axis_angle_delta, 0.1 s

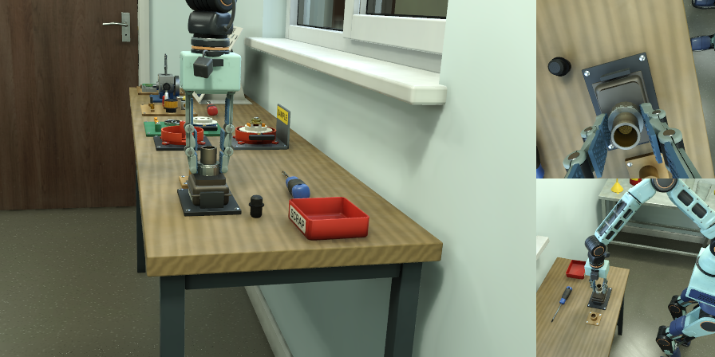R 493 247 880, 0 0 -100, -98 -22 0, 39. Base. Camera 587 -805 1139, 1 96 -26, 100 0 4

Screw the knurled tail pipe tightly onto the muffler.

position: 0.0 -0.2 0.0; rotation: 0.01 -0.02 -1.00 28.4; gripper: 2.7
base: 0.0 0.0 0.0
